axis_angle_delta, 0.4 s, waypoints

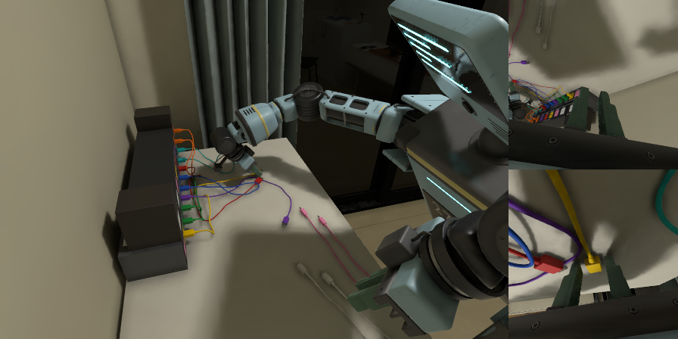R 448 -563 796, -56 -19 -80, 31 -95 1, 32. L 488 159 1092, 30 -41 -86, 80 60 -1, 14. Base. Camera 667 344 1433, -19 -81 -56, -97 24 -2

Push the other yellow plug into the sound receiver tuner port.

right position: 0.0 0.0 -0.2; gripper: 0.9
left rotation: 0.05 0.99 0.09 0.1
